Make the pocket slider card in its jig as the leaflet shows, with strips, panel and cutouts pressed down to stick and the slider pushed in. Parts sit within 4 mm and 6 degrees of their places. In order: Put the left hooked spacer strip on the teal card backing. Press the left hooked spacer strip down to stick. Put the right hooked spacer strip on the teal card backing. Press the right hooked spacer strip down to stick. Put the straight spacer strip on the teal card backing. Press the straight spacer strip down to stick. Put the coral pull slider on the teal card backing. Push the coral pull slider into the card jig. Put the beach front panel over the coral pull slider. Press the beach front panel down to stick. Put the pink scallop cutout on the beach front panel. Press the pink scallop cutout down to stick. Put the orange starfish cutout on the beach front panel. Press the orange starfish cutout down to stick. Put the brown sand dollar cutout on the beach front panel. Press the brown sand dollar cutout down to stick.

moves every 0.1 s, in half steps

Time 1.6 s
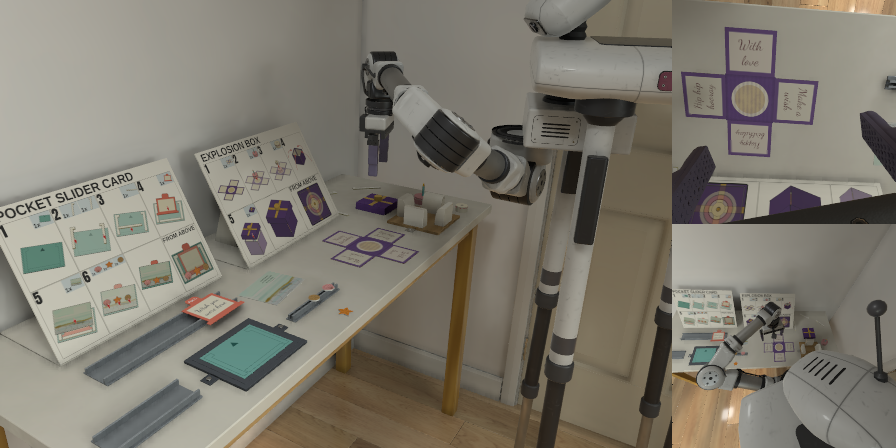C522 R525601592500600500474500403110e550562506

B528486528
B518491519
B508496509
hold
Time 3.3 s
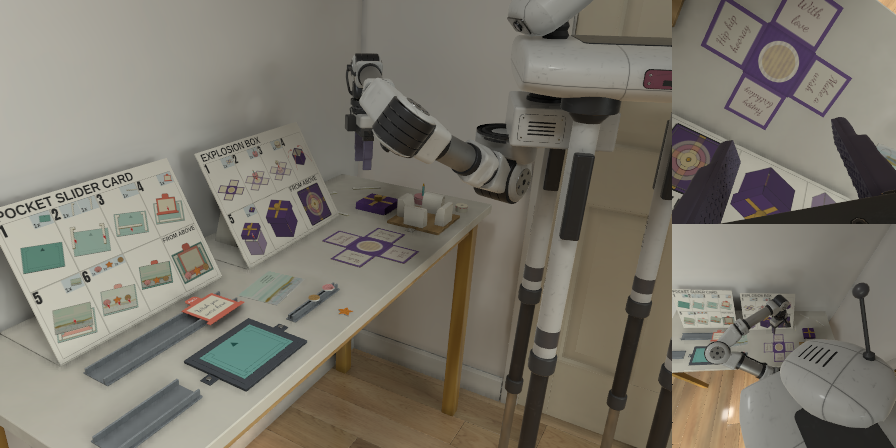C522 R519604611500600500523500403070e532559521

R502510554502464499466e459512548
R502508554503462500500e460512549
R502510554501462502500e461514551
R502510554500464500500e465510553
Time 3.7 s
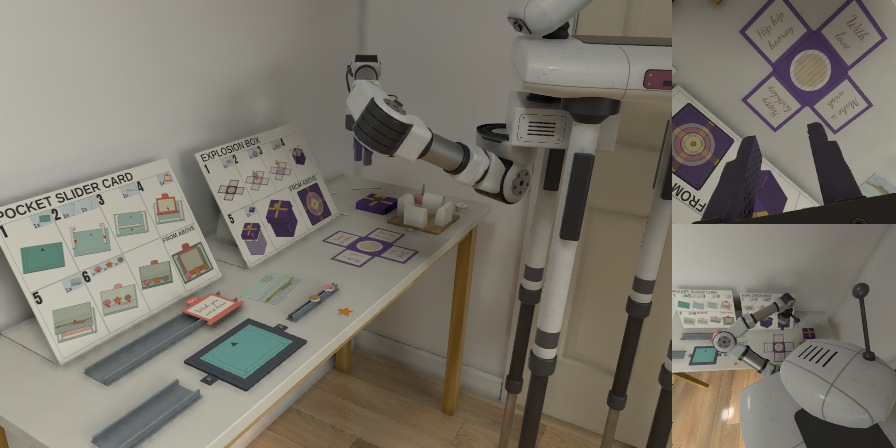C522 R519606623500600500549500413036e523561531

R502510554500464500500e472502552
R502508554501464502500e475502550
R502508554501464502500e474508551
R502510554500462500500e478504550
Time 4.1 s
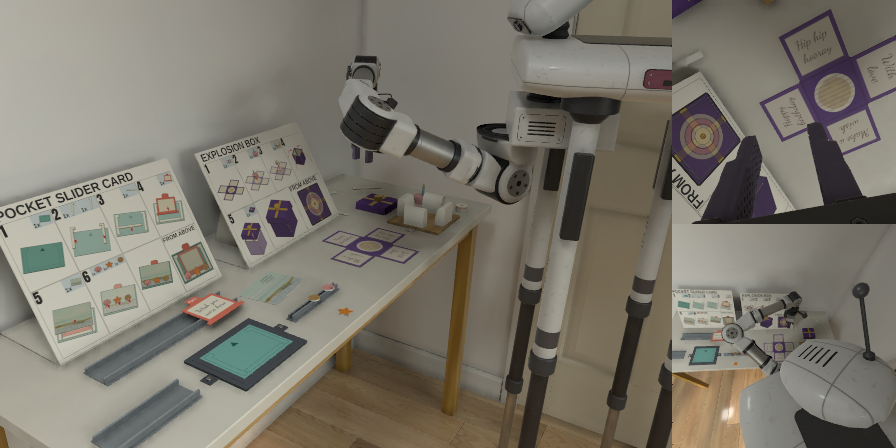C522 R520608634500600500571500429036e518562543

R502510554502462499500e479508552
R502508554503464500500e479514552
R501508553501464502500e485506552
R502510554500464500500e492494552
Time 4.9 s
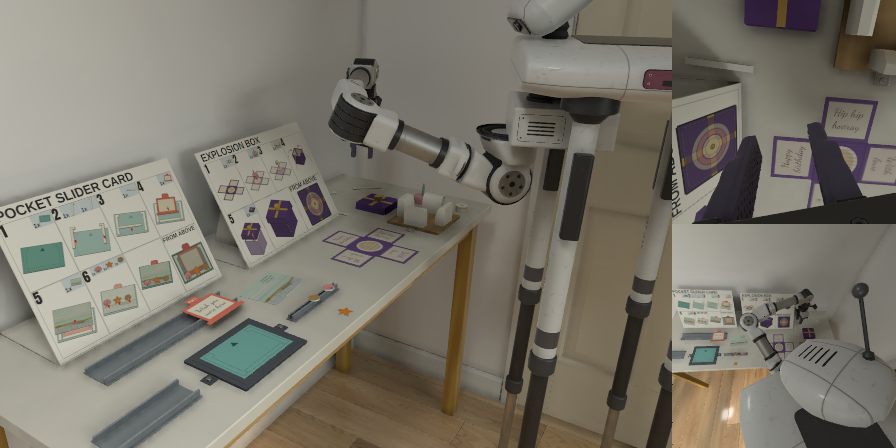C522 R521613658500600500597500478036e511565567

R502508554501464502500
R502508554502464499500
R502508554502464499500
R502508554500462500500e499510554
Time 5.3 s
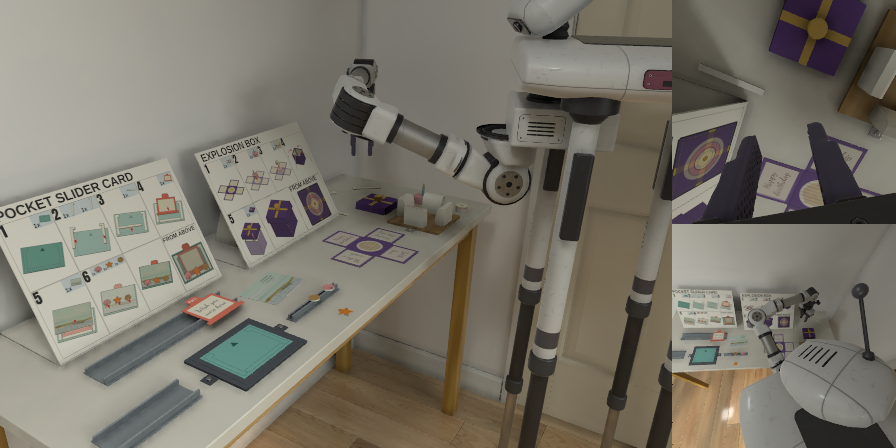C522 R521614669500600500600500505036e512563578

R502508554501462502500e495526555
R502510554501464502500
R502512554500464500500
R502510554500464500500
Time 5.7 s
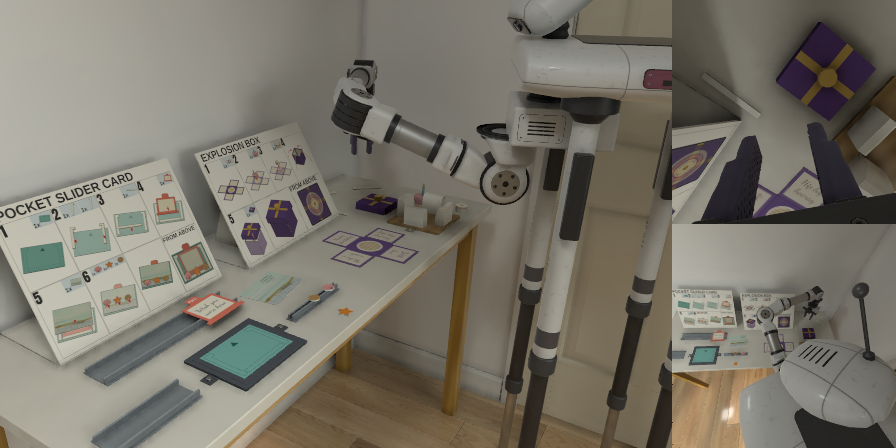C522 R522617681500600499595500532036e512566590

R502512554503464500500
R501514553503464500500
R502516552500462500500
R502516552500462500500
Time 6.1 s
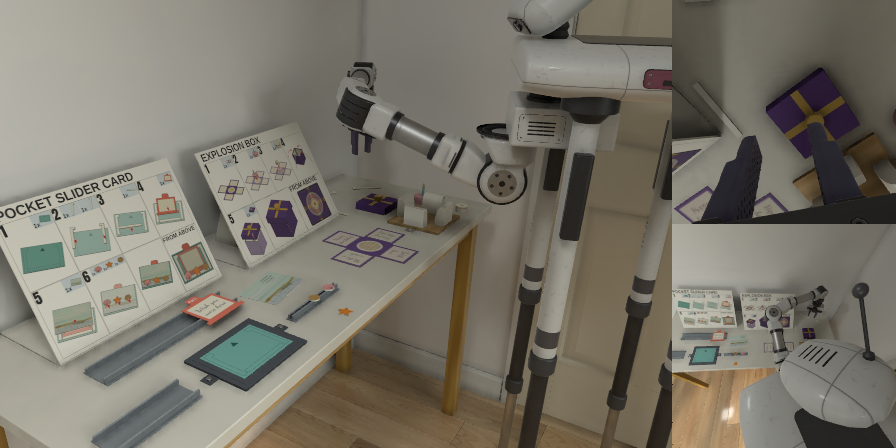C522 R522620693500600499582500557036e515567600

R501518553501464502500
R501518553501464502500
R502520552500464500500
R501522550500464500500
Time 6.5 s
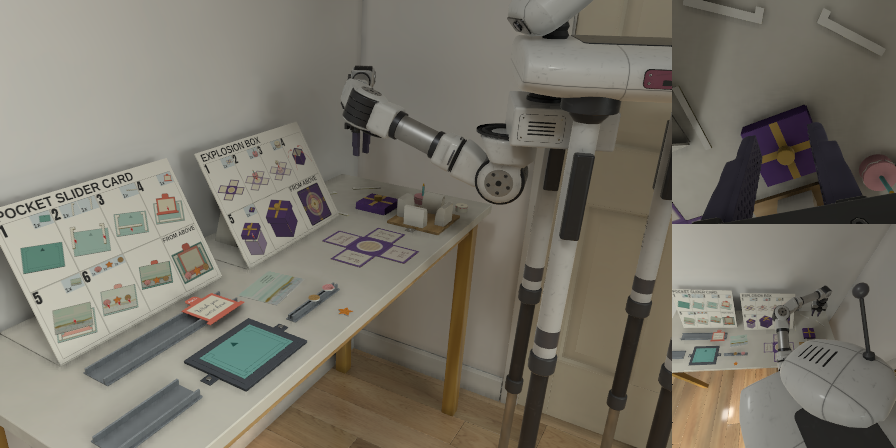C522 R523624704500600499564500577036e519569612

R501524550503464500500
R503526549503462500500
R503526549500462500500
R503526549500464500500
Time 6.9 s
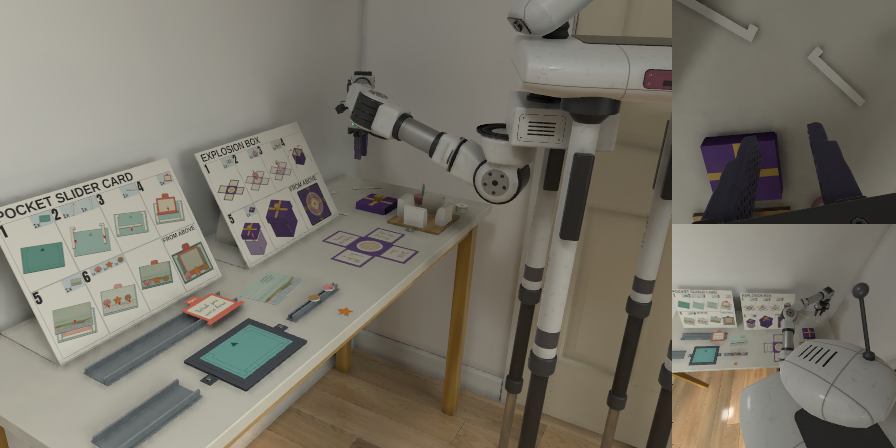C522 R523630714500600499540500592036e524573622

R501528547500464500500
R500530546501464502500
R502534544501464502500
R502536542501462502500
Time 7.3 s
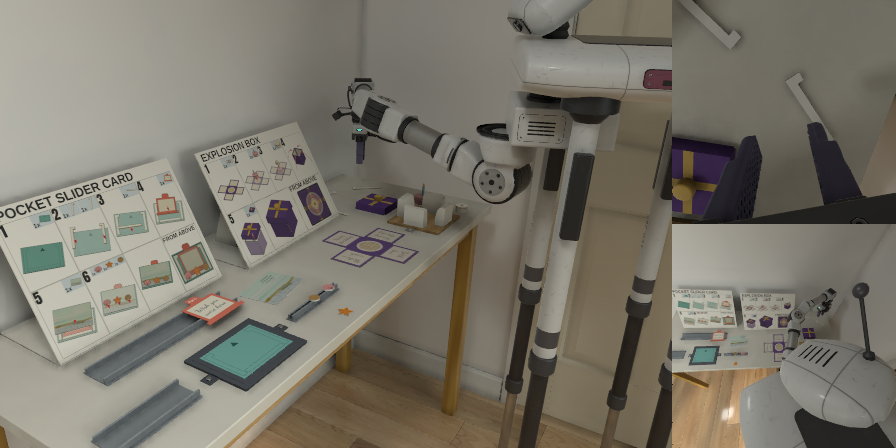C522 R524637724500600500513500599036e531578632

R500542536502462499500
R499546528502464499500
R501550517500464500500
R501548507500466500500
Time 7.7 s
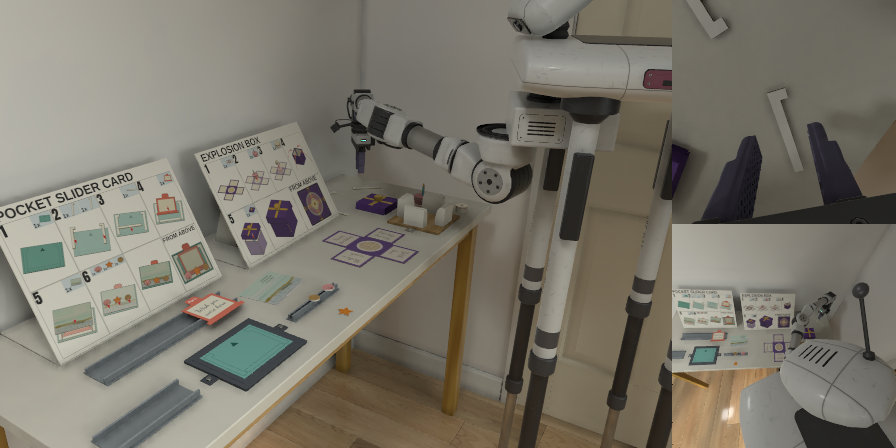C522 R524647729500600499486501599036e536584639

R500530503501480502500
hold
R500500500500500500500
hold
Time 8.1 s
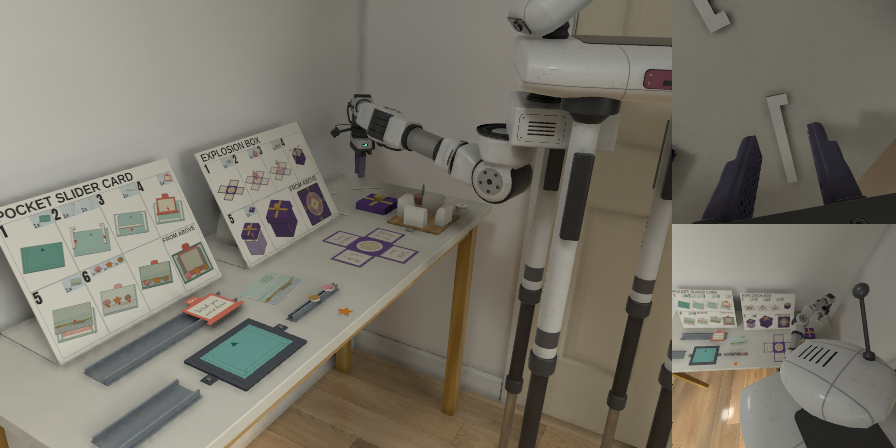C522 R524649729500600500480500598036e535586639

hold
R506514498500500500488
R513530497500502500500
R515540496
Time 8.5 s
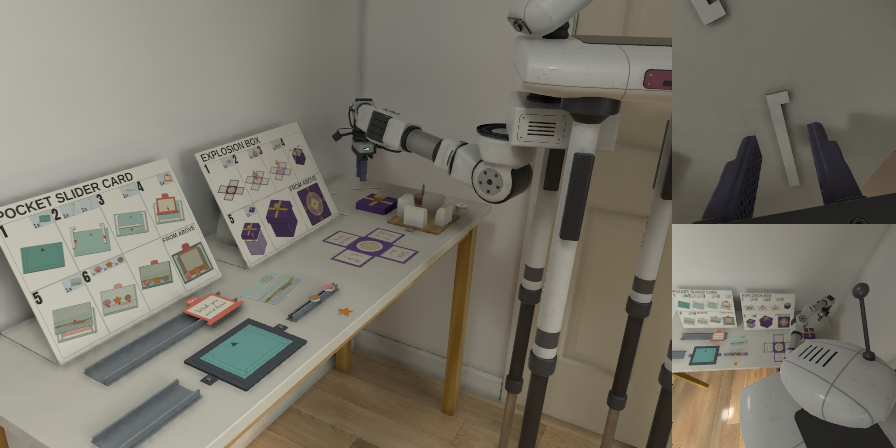C522 R526653729500600500481500598036e535587638

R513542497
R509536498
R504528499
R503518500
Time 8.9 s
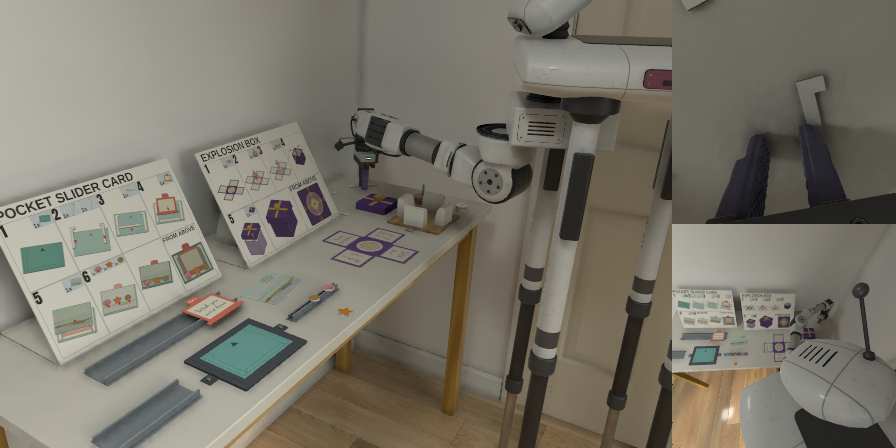C522 R527660728500600500481500598024e534590638

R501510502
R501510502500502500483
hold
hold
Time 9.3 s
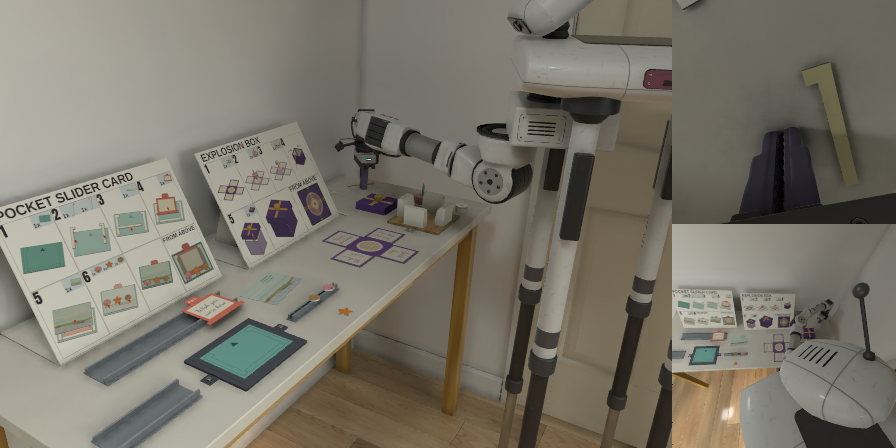C522 R527661728500600500482500598003e534591638

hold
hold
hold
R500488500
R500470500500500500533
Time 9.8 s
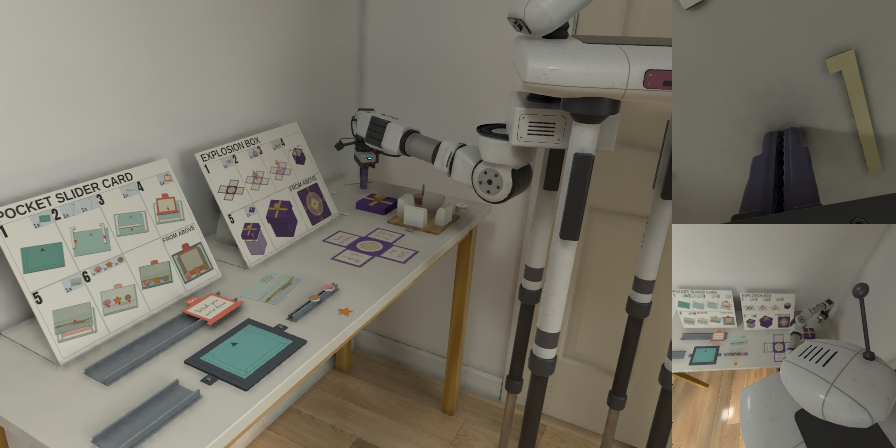C522 R527659728500600500482500598003e534590638

R500456500
R502458499
R499474498
hold
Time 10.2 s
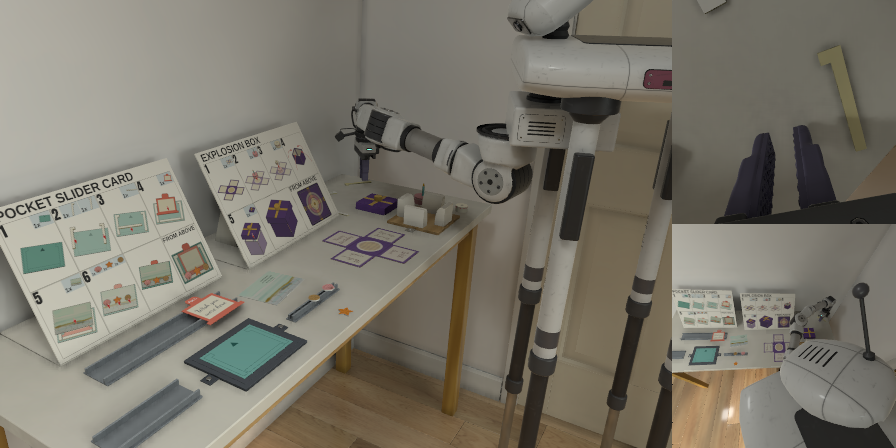C522 R527652728500600500482500598023e534586637

hold
hold
hold
hold
R500478500
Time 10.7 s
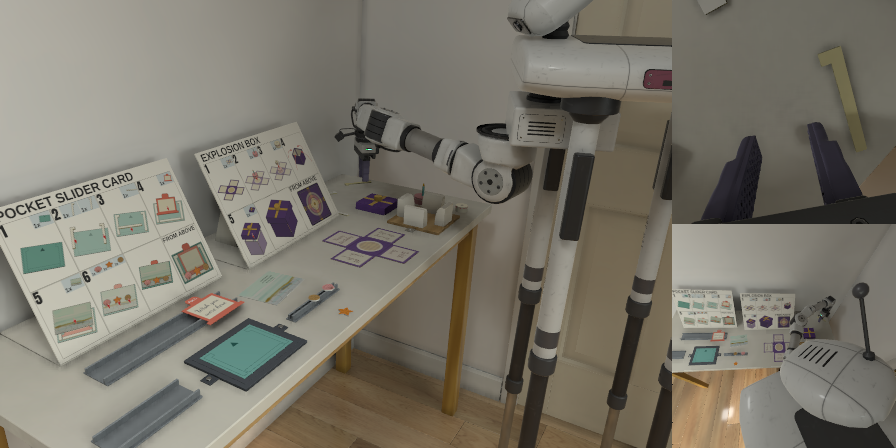C522 R527652728500600500482500598036e534586637

R500454500
R500442500
R503448500
R503468500
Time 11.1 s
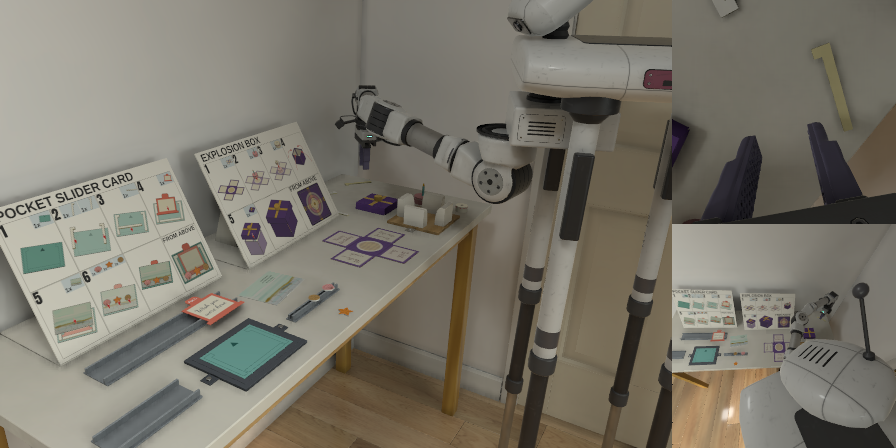C522 R527641728500600500482500598036e535582637

hold
hold
hold
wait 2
B496495500
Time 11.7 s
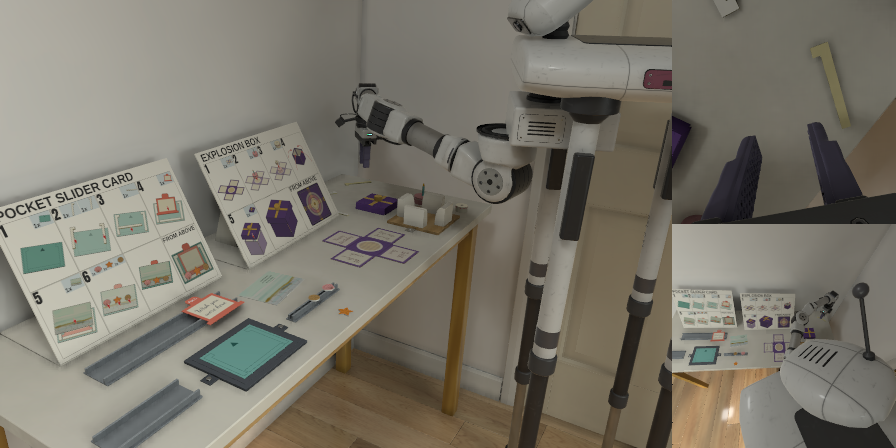C522 R527640728500600500482500598036e535581637

B491486500
B486476500
B483469500
B481467500
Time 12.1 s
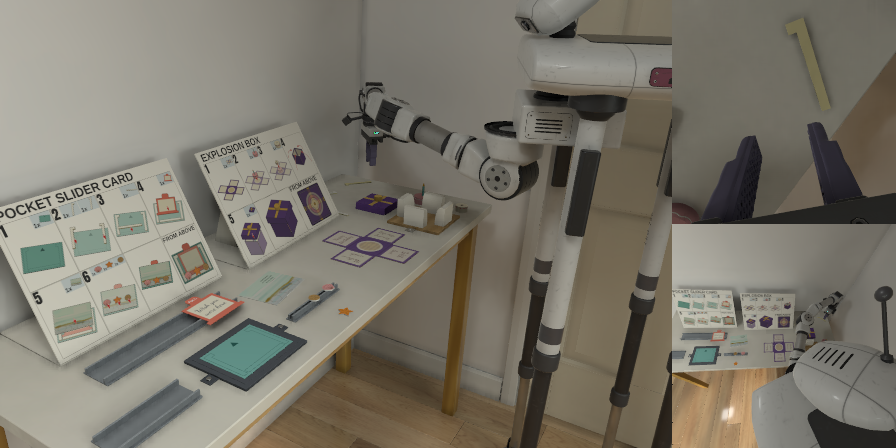C522 R534641736500600500482500598036e542581645

B482468500
B485474500
B490482500
B495492500
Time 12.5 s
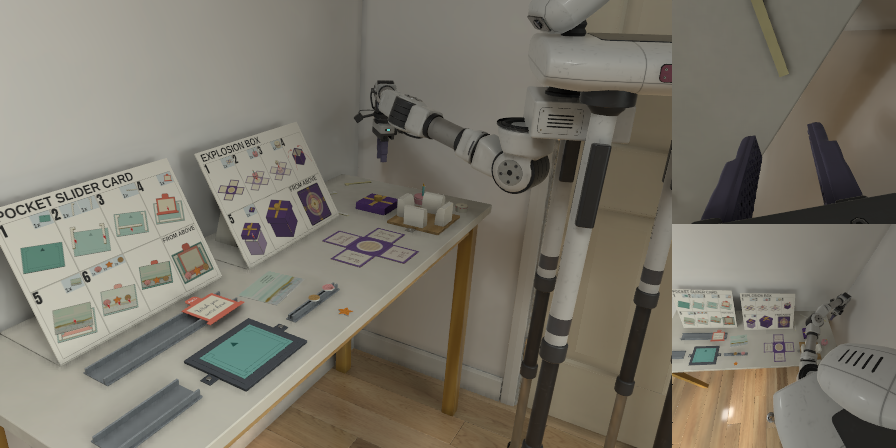C522 R543641746500600500482500598036e551581655

hold
hold
hold
hold
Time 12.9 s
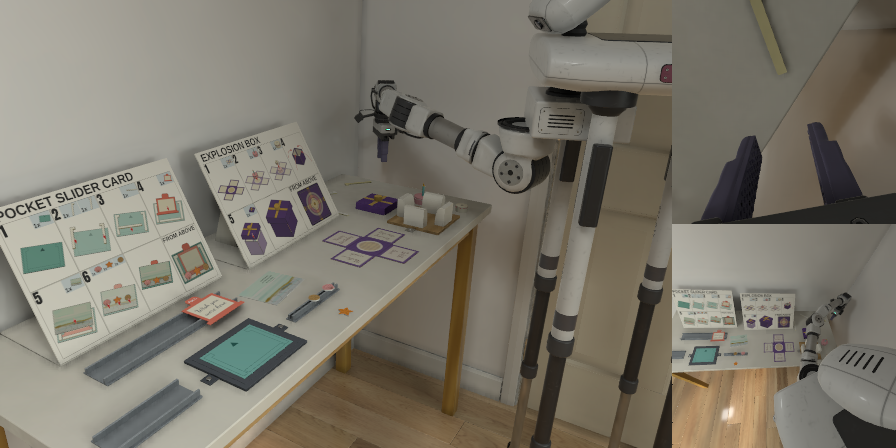C522 R543641746500600500482500598036e551581655

R500500500
hold
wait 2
R473510495500496500500
R444520490500492500500
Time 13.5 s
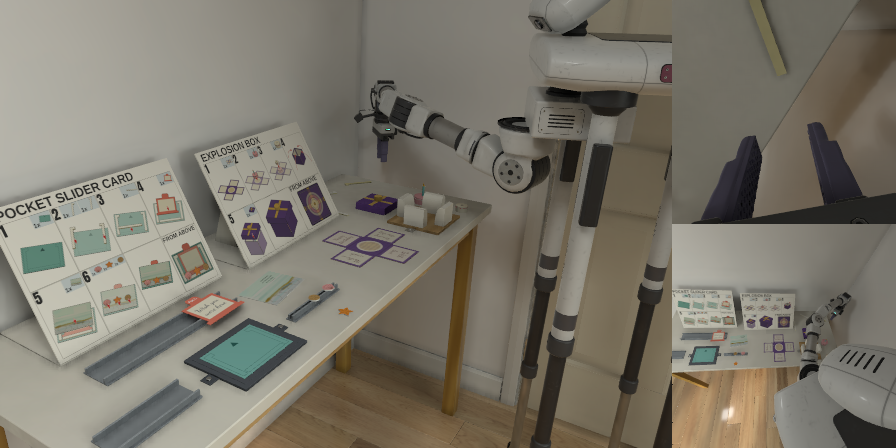C522 R542641746500600500481500598036e551581655

R423534486500488500500
R420540486500488500500
R439548490500488500500
R464546496500490500500
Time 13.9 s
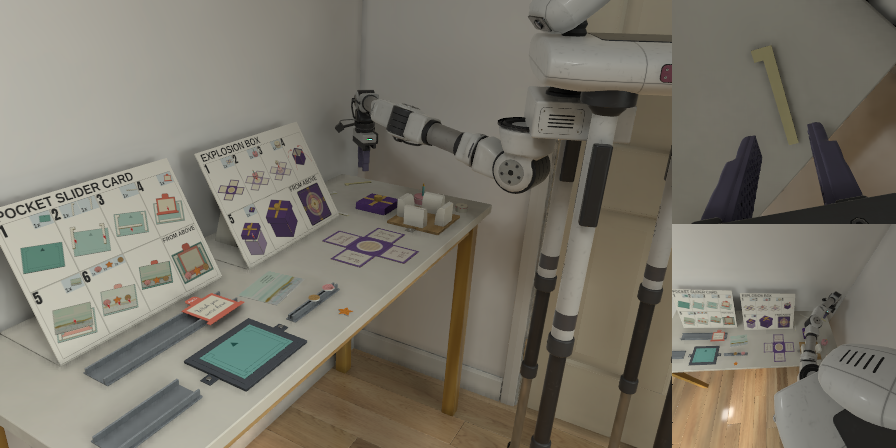C522 R526650743500600500472500596036e550588655

R484530500500494500500
R494510499
hold
hold
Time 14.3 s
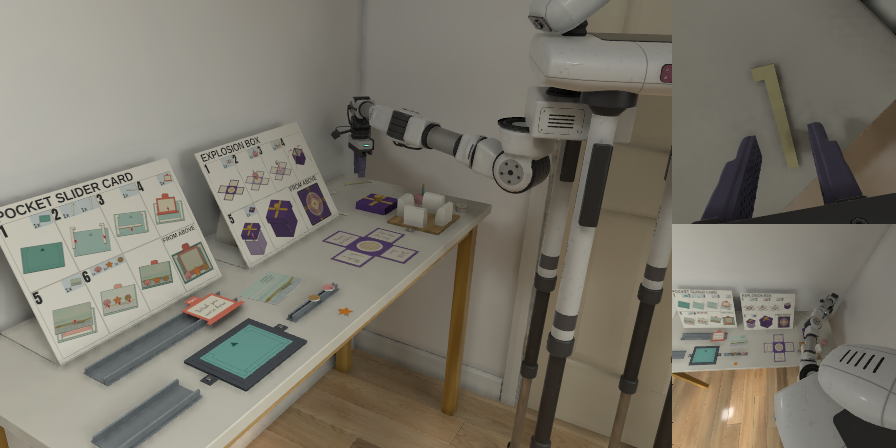C522 R524653743500600500470500595036e550590656

R507516502500500500488
R512532503
R512536503
R504530502
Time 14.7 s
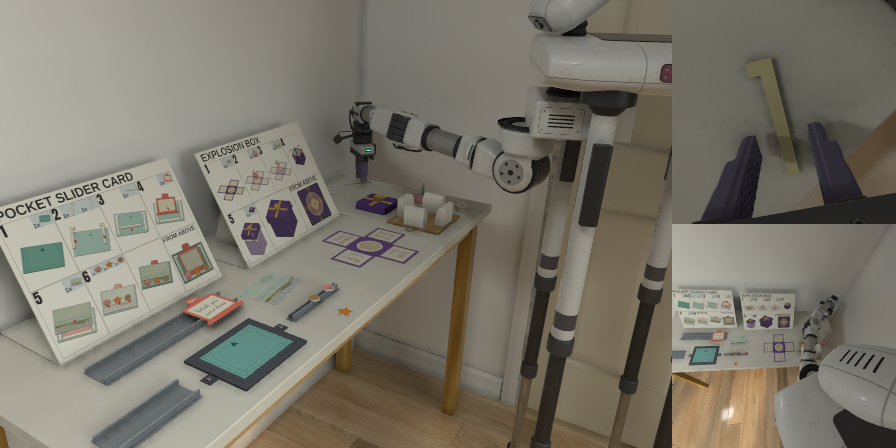C522 R526659743500600500470500595031e550592656

R503520500
R500510500
R500504500500500500483
hold
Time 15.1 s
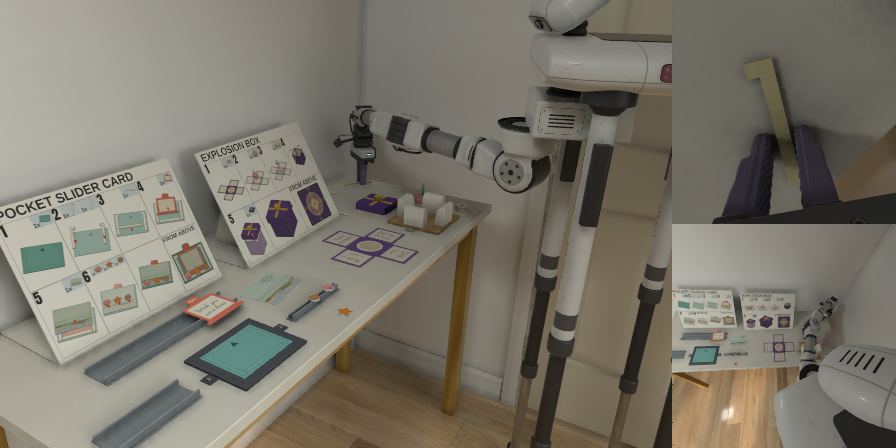C522 R526661743500600500469500595010e550594656

hold
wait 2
R500504503502500499497
hold
hold
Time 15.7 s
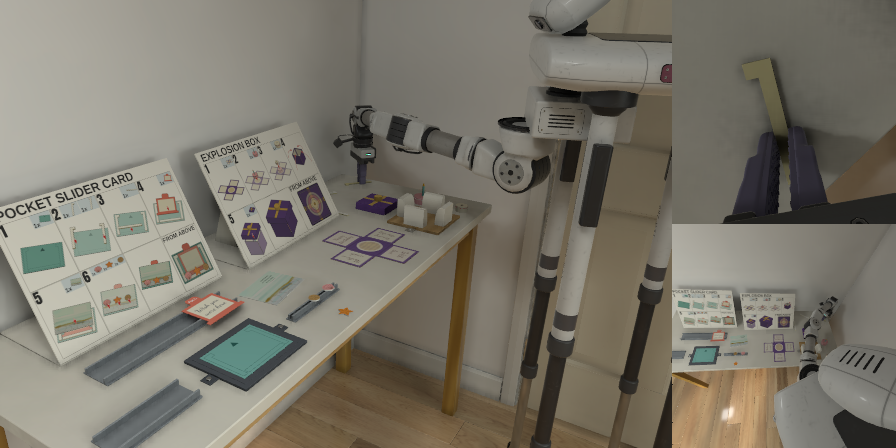C522 R526661743500600499469501595009e550594656

R501486502
R501462502
R503432498
R513416490
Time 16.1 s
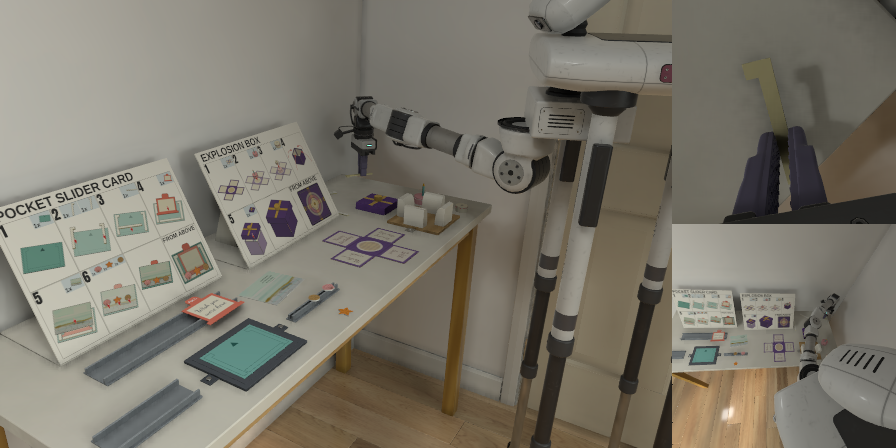C522 R527651743500600500469500595009e549590655

R534424476500504500500
R553444454500508500500
R543470426500508500500
R522490402500508500500
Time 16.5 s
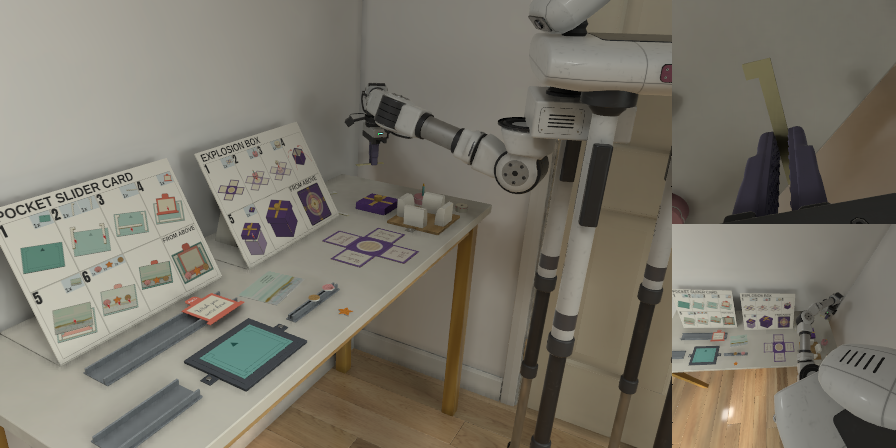C522 R535641731499600501474499597009e540578642

R497500393499510498500
R483502391499512498500
R475502393499510498500
R471502391499510498500
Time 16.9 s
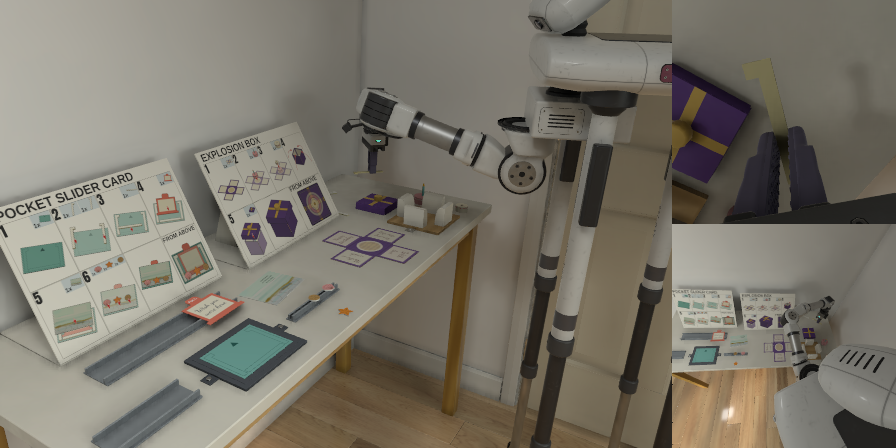C522 R531641708499600501482499598009e530572619

R471502391499510498500
R472502393499512498500
R470502394497512500500
R470502394497510500500
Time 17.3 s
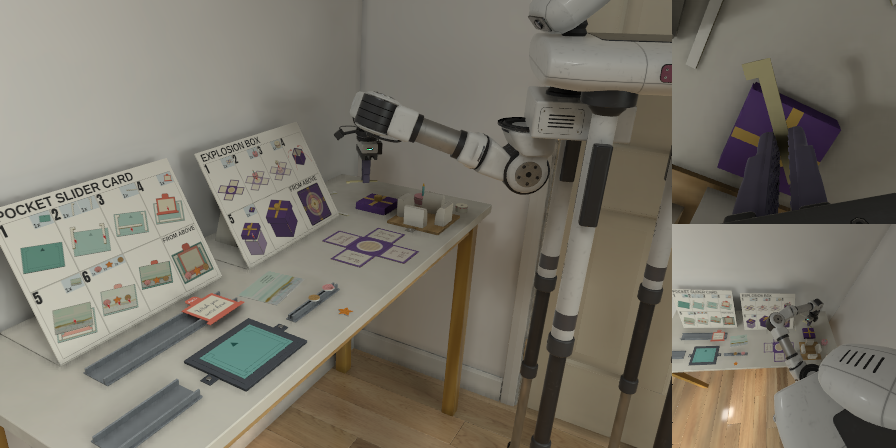C522 R525641685500600500490500599009e526569597

R470500394499510498500
R470500394499510498500e501512395
R470502394500510500500e503532396
R471502395500510500500e512522399
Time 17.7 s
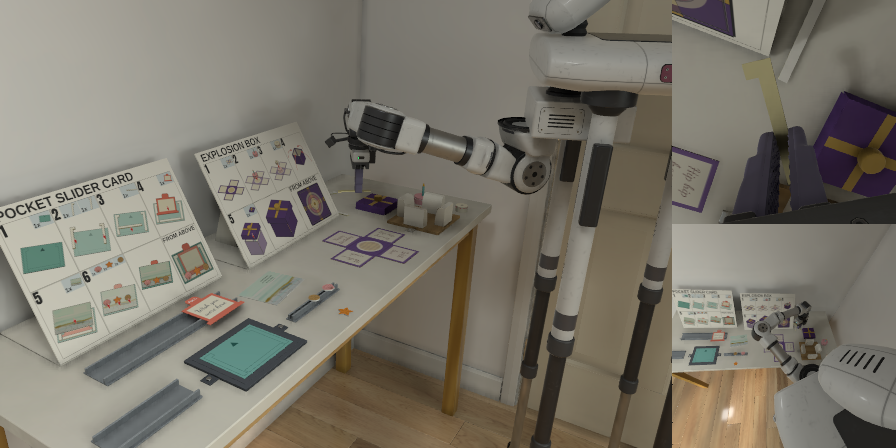C522 R519641662500600501497499600009e526571574

R473500394499510498500e523508403
R473500394497510500500e529506407
R471502395498510501500e534508407
R471502395500510500500e541504412
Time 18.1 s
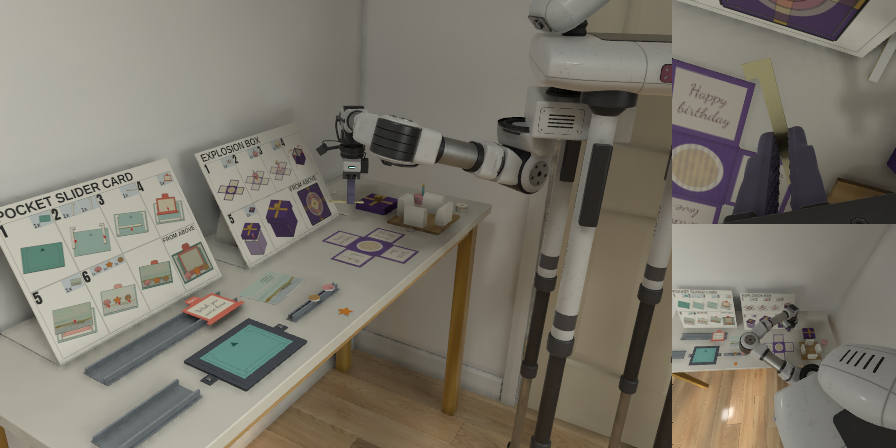C522 R512641640500600500505500600009e532573553

R471500395499510498500e544504417
R471500395499512498500
R471500395500512500500
R470500394500510500500
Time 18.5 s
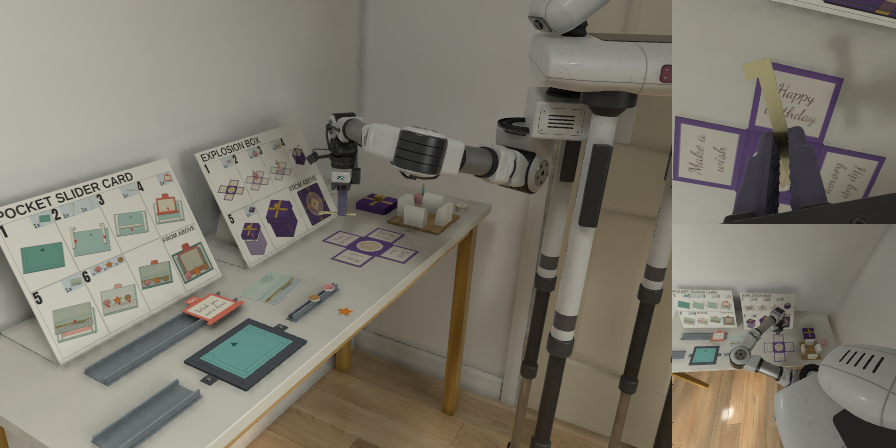C522 R506641617500600501514499599009e543575536

R472500393498510501500
R471500395498510501500
R471500395499510498500
R471500395499510498500
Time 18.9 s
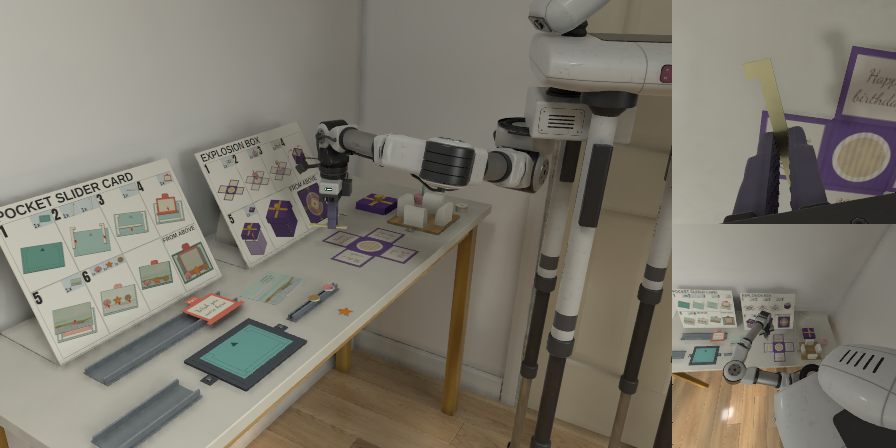C522 R500641594501600500521499598009e554577523

R471500395500510500500
R471500395498510501500
R470500394498510501500
R470500394500510500500
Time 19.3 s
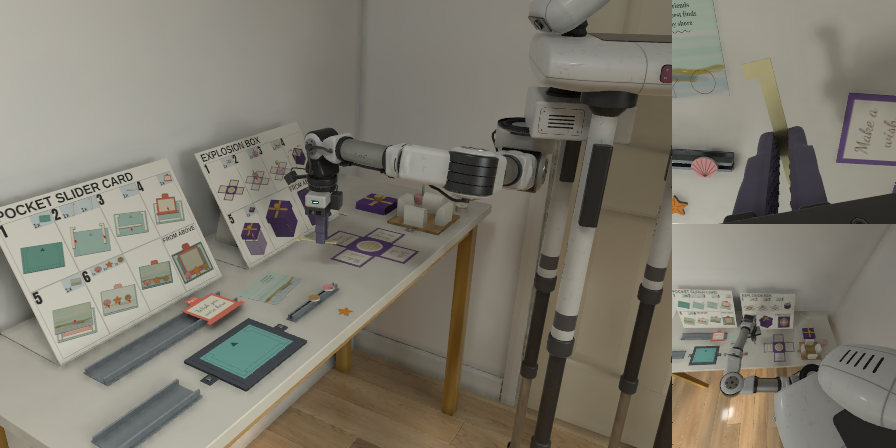C522 R493641571500600500528500596009e564579515

R471500395500510500500
R471500395498510501500e528502483
R471500395498510501500e521498488
R470498394500510500500
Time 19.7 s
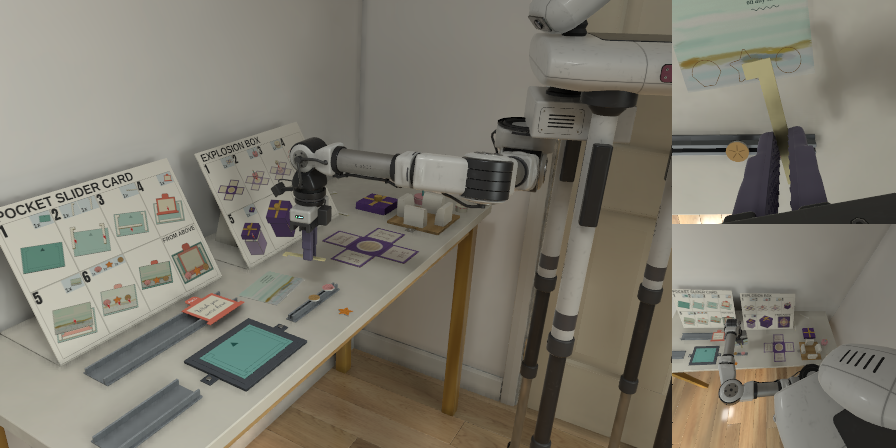C522 R487641549500600500536499593009e570580511

R470500394500510500500
R471500395498510501500
R471500395498510501500
R470500394498510501500
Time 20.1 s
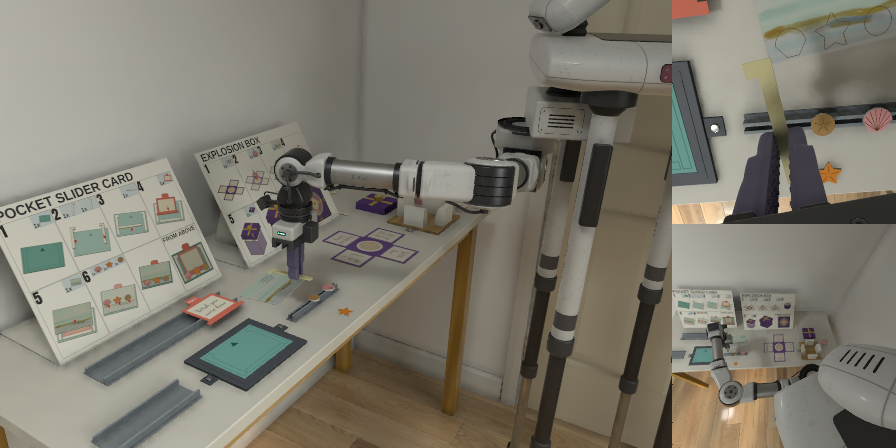C522 R481641526500600501543499590009e571582510

R470500394498510501500
R471500395498510501500
R471504395498510501500
R472510400498510501500
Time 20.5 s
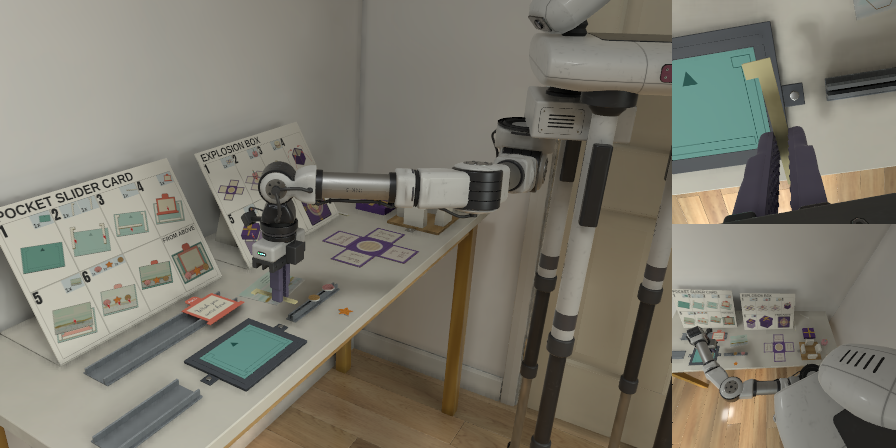C522 R475642503500600501549499587009e566585512

R476526424498510501500
R483538450498508501500
R490528475
hold
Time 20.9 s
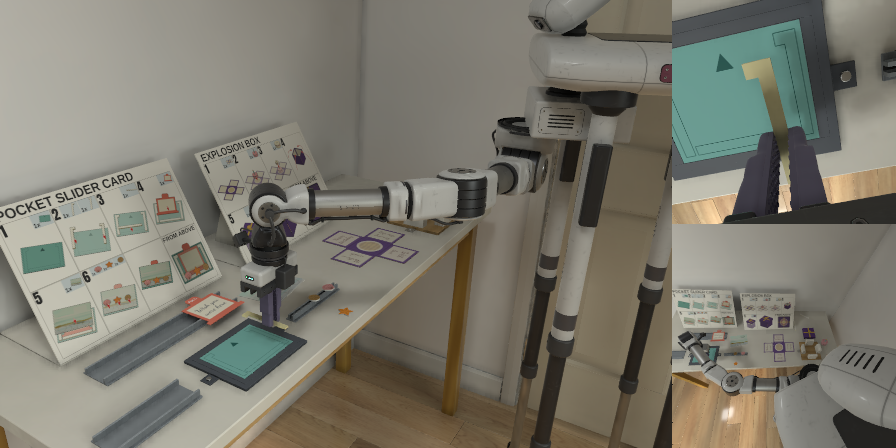C522 R472648494500600501553499585009e560589515

R498500501
hold
hold
hold
B501503500
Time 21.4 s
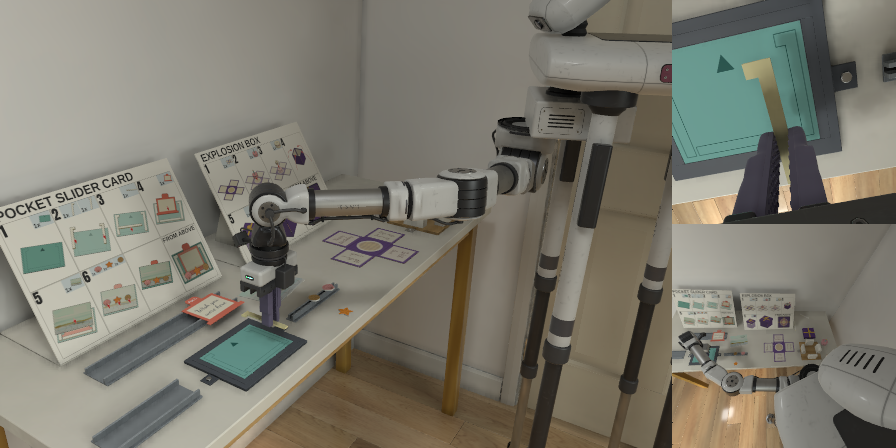C522 R472647494500600500553500585009e560589515

B504509500
B507518500
B510527500
B512533500
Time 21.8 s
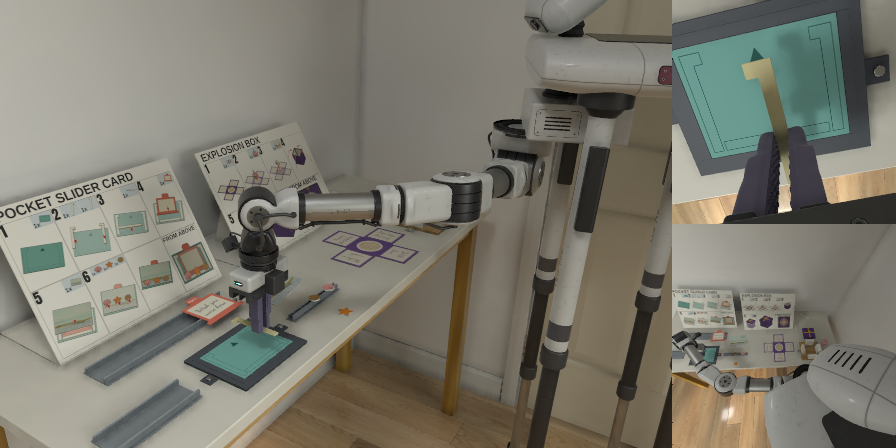C522 R467647486500600500553500585009e557589509

B513535500
B512533500
B510527499
B507520499
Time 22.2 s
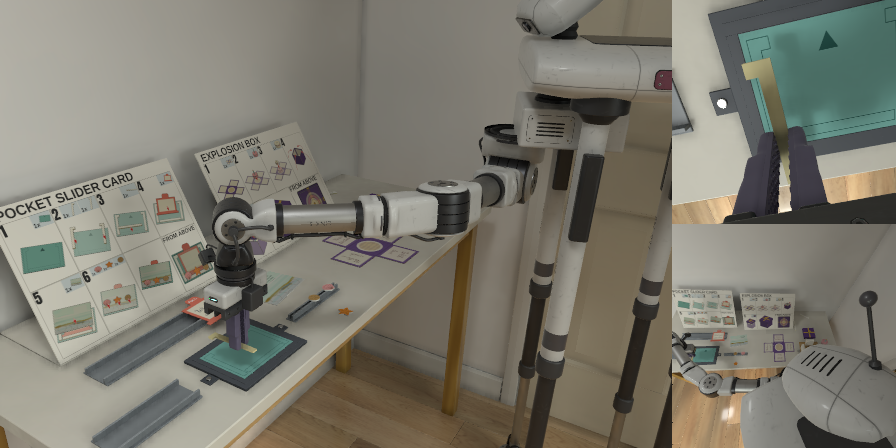C522 R459648475500600500553500585009e549589497

R501498502 B504510500
hold
hold
hold
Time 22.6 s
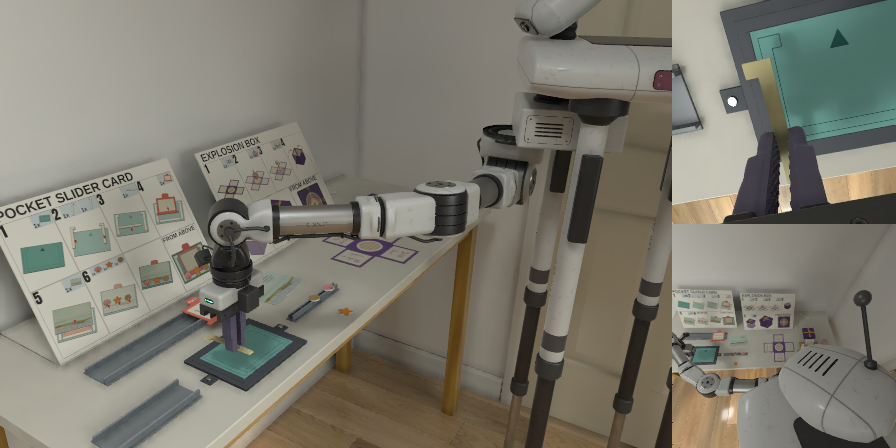C522 R459647474500600500553500585009e547589494

hold
hold
hold
R500516500
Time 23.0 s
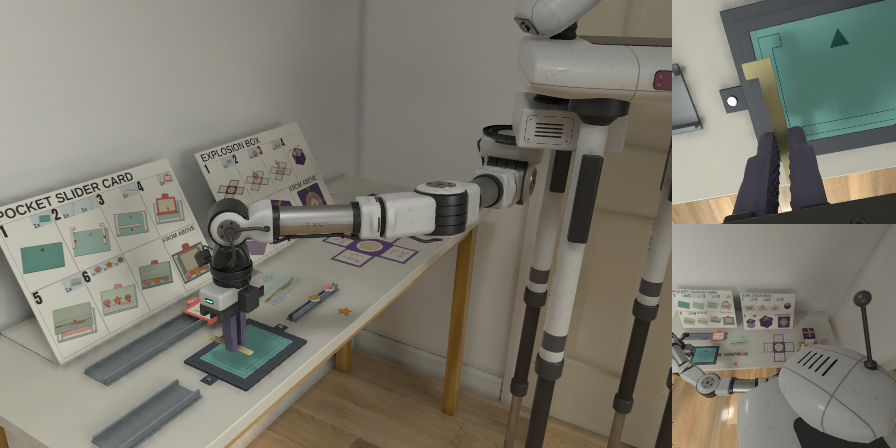C522 R458648473500600500553500585009e547589495

R499534498
R497540500
R497532500
R498516501
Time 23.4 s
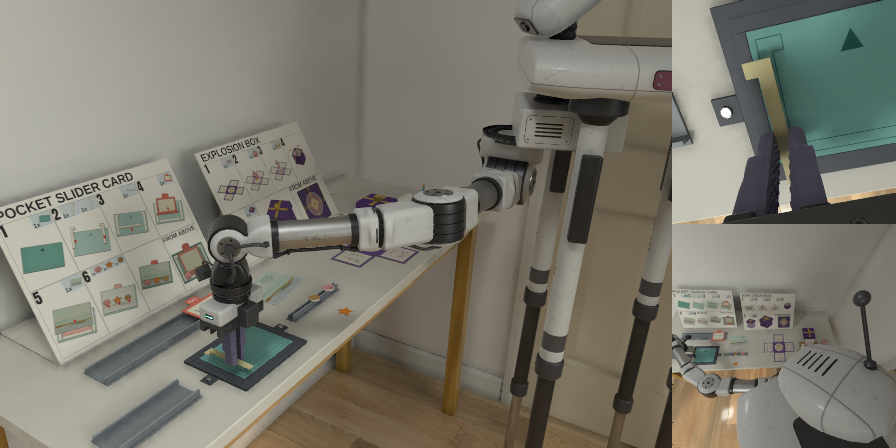C522 R458655473500600500553500585009e547593494

R500506500
hold
hold
R508500484500488500500
R518500468500476500500
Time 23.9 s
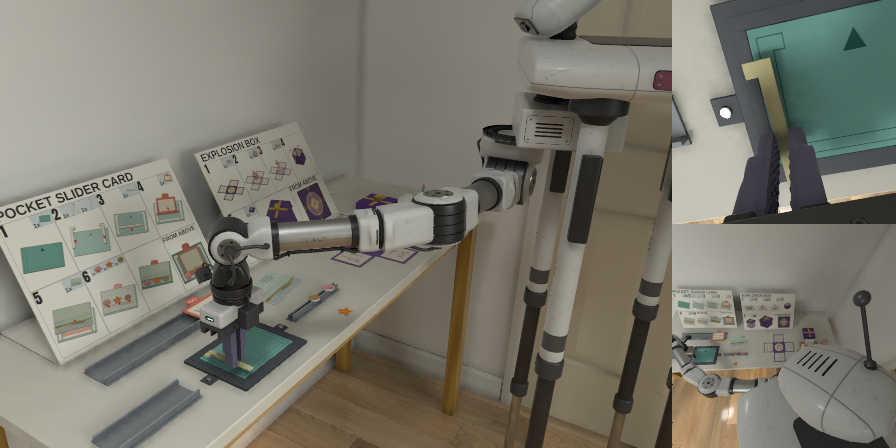C522 R459655472500600500550500586009e547593494

R524500456500470500500
R526498452500466500500
R527500451500464500500
R529502452500464500500
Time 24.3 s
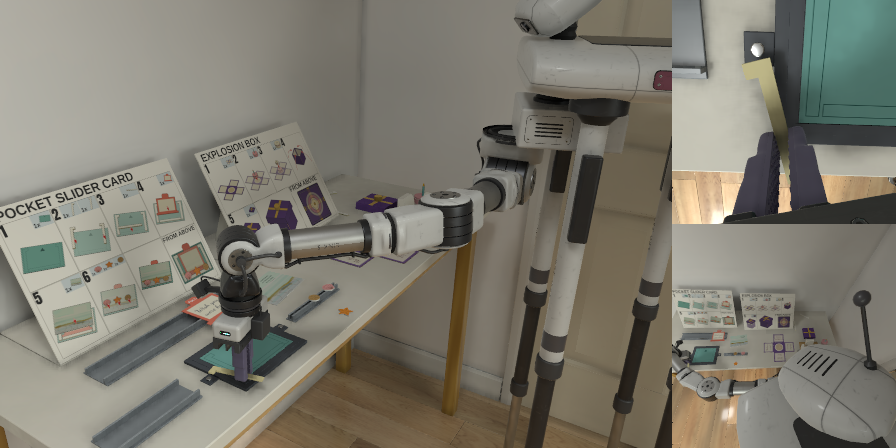C522 R464655462500600500528500596009e550593492

R527506453500464500500
R524512459500468500500
R515522473500480500500
R506528488
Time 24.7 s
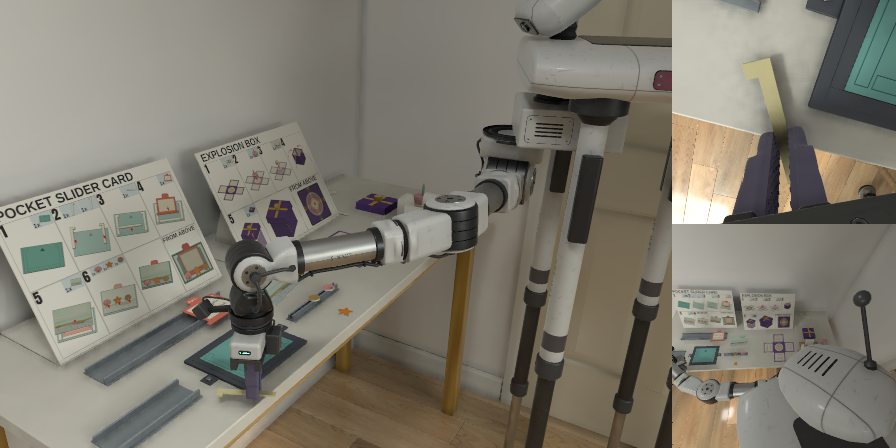C522 R469658454500600500506500600009e552595491

R499520496
R499508498500500500509
R500502500
hold
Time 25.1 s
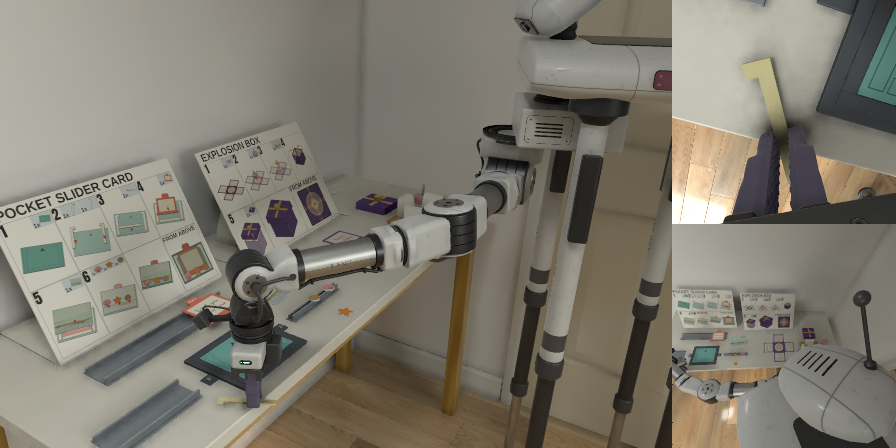C522 R469661453500600500506500600009e551596491

hold
hold
hold
hold
R500494500
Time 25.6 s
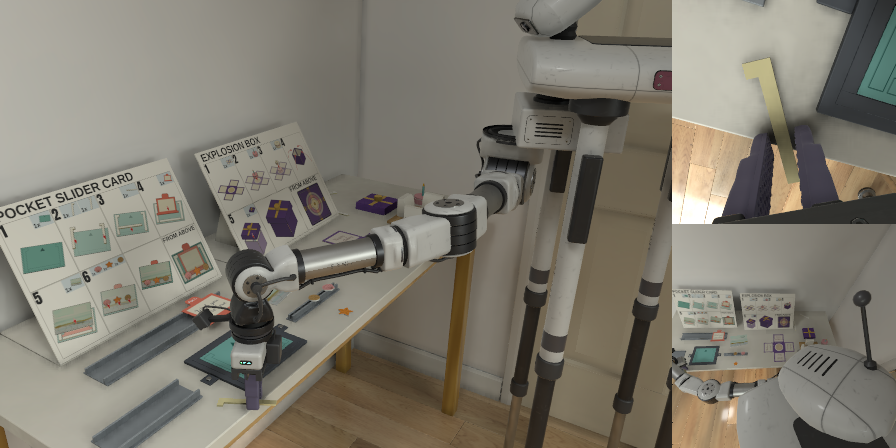C522 R469661453500600500506500600018e551596491

R500488500
R498488501
Re500524497
hold
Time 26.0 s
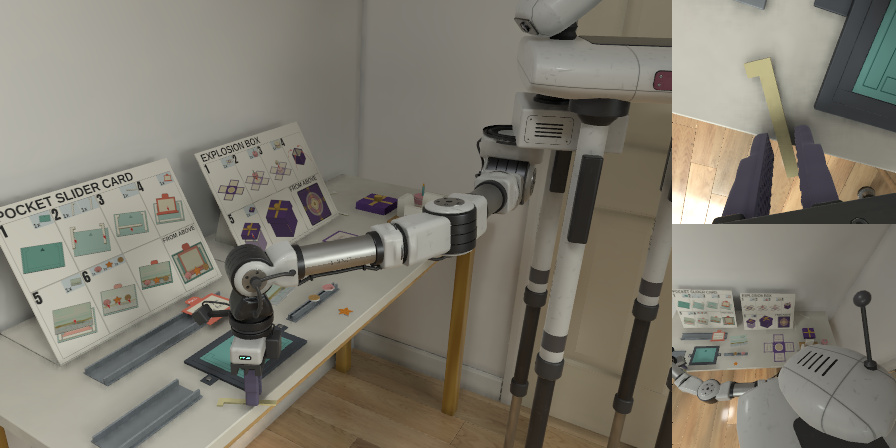C522 R469659454500600500506500600018e551597491

hold
R502498499
Re495544504
R500500500500500500510e492570509
